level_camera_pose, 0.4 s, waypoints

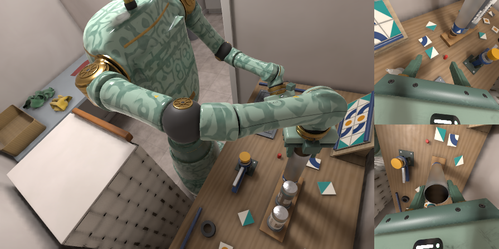R 194 566 267, 0 100 -1, 99 0 -17, 51. L 236 704 483, 12 65 -75, -99 -1 -17, 70. Base. Camera 843, -21 77 60, 96 27 0
R548641317500600499599500483051 L559676371512565425401499483070 B500500500

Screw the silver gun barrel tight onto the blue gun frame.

R516626328500600500595500531040
